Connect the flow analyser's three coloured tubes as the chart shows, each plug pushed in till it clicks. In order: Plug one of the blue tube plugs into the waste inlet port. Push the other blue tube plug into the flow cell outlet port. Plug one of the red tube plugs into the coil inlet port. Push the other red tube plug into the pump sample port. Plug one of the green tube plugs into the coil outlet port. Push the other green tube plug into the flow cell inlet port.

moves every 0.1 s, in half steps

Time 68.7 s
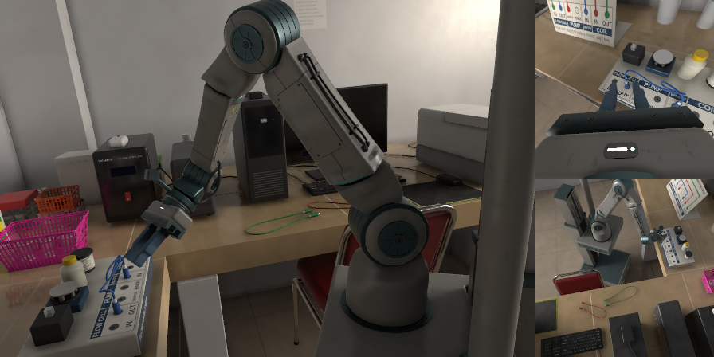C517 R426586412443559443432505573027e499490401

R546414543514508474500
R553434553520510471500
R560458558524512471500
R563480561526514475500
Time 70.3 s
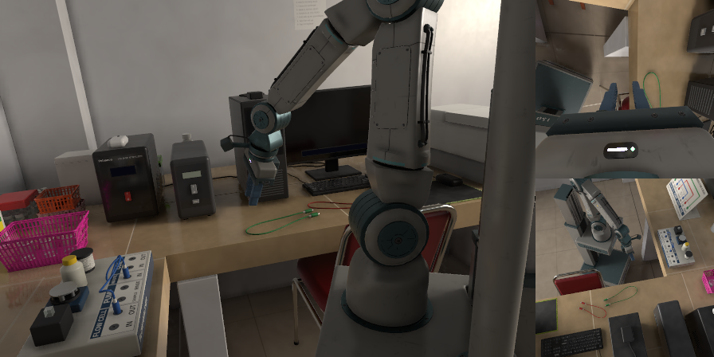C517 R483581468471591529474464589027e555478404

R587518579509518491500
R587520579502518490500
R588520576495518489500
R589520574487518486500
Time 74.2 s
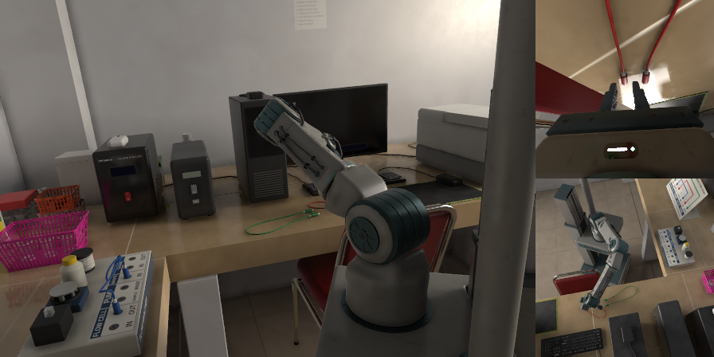C517 R570617539550586487526500597027e504535473

R502526499
R502528499
R502520499
R499510498
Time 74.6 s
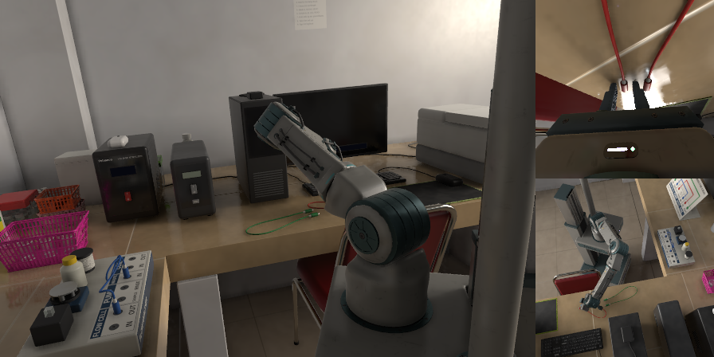C517 R571622539550585487526500597027e504537474

hold
R499510498499502503473
hold
hold
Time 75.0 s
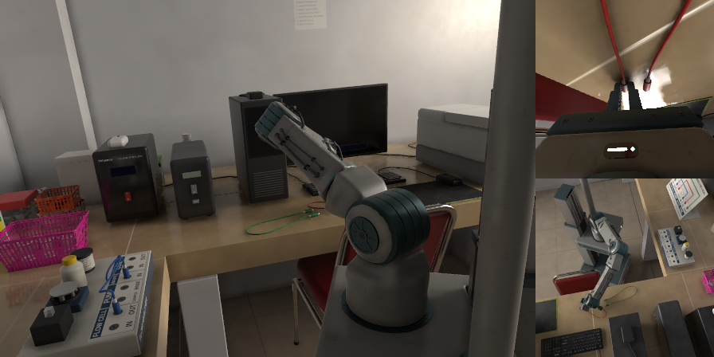C517 R570622539550586487526500596011e504537474

R501510497500500500500
hold
hold
R497482497498498505500
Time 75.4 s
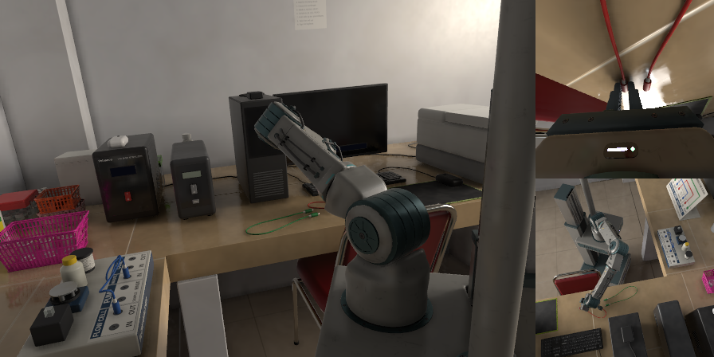C517 R570622539550586487526500596011e504537474

R490450498498498510500
R486414498500498513500
R483396497500496515500
R481388498503496516500
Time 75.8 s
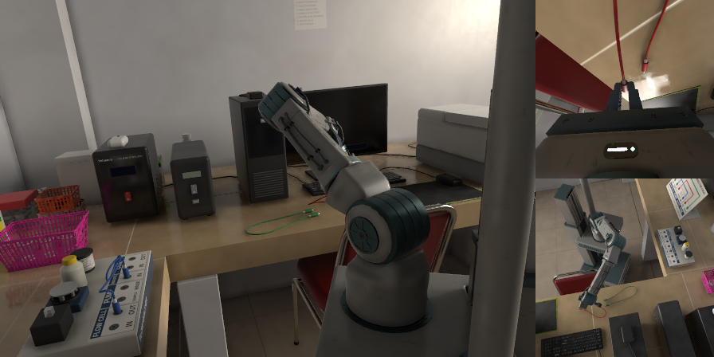C517 R567603538541590488524502597011e507525470

R482386499504496518500
R480388500507496519500
R482388499507496521500
R479388498509494520500
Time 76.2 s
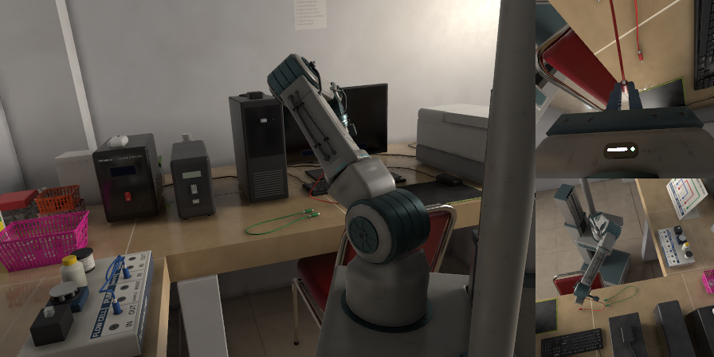C517 R563579538528596494520500598011e514511462

R478388501511494519500
R474388501513494518500
R471390498515494517500
R459392497517492518500
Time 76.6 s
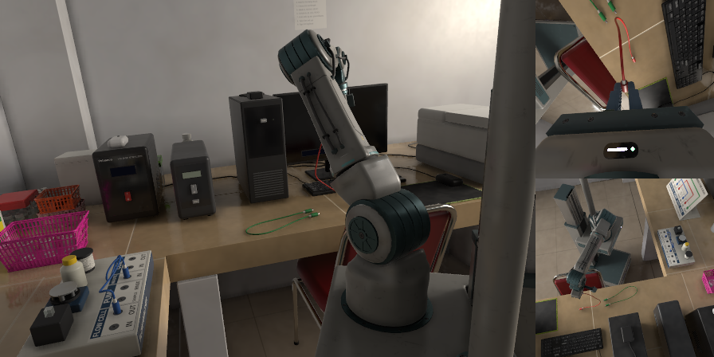C517 R557556538515599505516492598011e520500452

R447398496522492519500
R431410494524492518500
R416424490524492518500
R400444489525490517500e493466428
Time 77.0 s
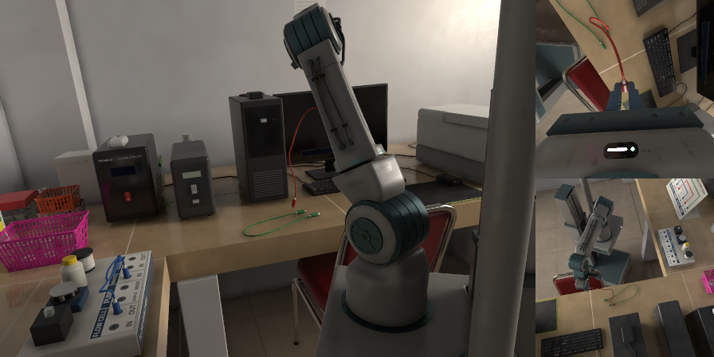C517 R542538537502597523512477597011e523490439

R390462486525490515500e493470426
R383476485521490512500
R384486487518492511500
R386492486513492509500
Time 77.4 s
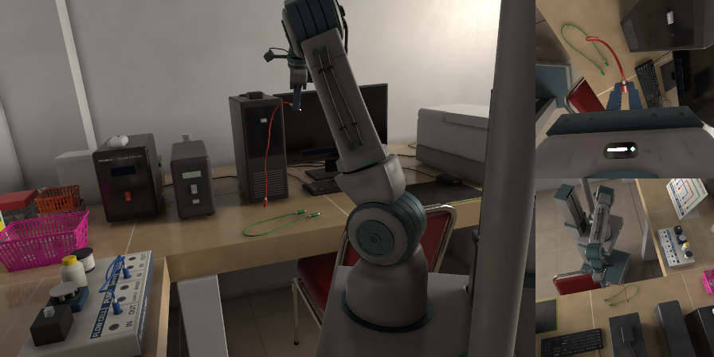C517 R517533534491592537508463593011e522485425

R384496483510492508500
R384500483505492506500
R384502483501492506500
R384504483494490507500
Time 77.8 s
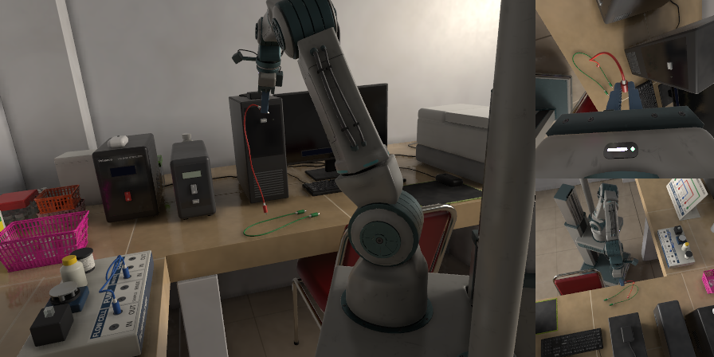C517 R496533531485591539505461592011e517485421

R383506479491490509500
R384506478487490510500
R383506479483488512500
R383508481479488516500
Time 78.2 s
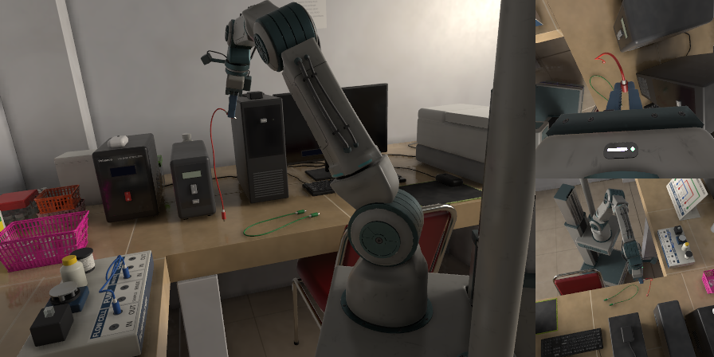C517 R468534526475593528499471596011e509490425

R383508481477488517500
R383510481477486522500
R381510480476486524500
R383510481476486529500
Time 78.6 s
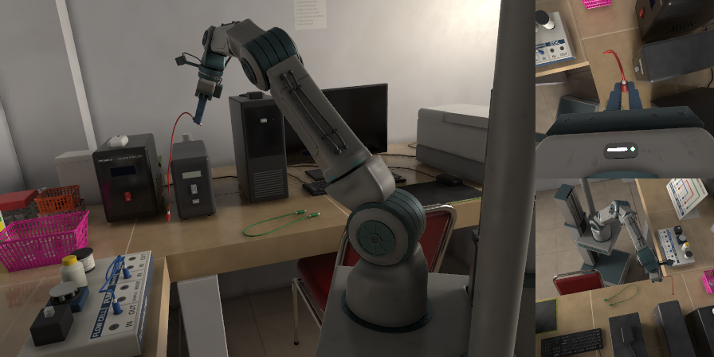C517 R442536522459591508493488599011e501498436

R384510483477486531500
R387510484478488534500
R389514487481488535500
R394524485484490536500
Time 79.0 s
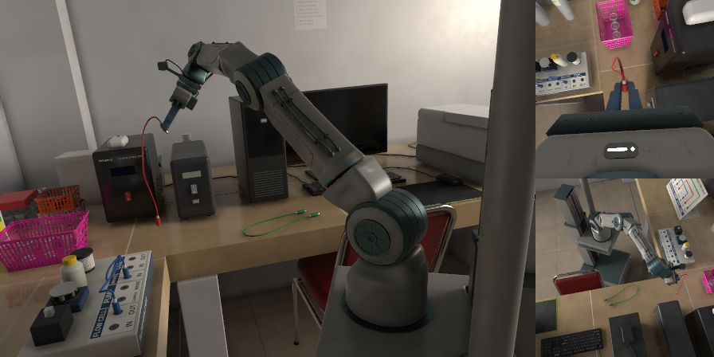C517 R418540518439579491485500599011e496509447

R405540480487492534500
R432560476491494528500
R460578470495496522500e487492477
R482586462499498516500e493478466
